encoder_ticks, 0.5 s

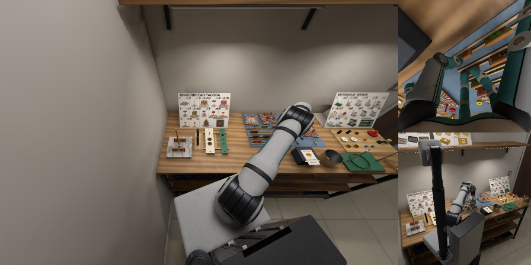R joints 64 68 55 -8 57 -39, 350 -646 952, -10 -6 -99, 93 -36 -7, 21, tips 0 -18 146, 113 -37 129, 11 14 146, -11 15 146, -113 -37 129. Torso joints 821. Base. Camera 12 156 1761, 58 -21 -78, -35 -94 0
2771,2817,2670,1960,2701,1609,21,0,-18,146,113,-37,129,11,14,146,-11,15,146,-113,-37,129,821,0,0,2048

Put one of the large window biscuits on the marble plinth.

2773,2861,2654,1961,2669,1604,20,0,-19,147,113,-37,129,10,14,147,-11,15,146,-113,-37,129,821,0,0,2048
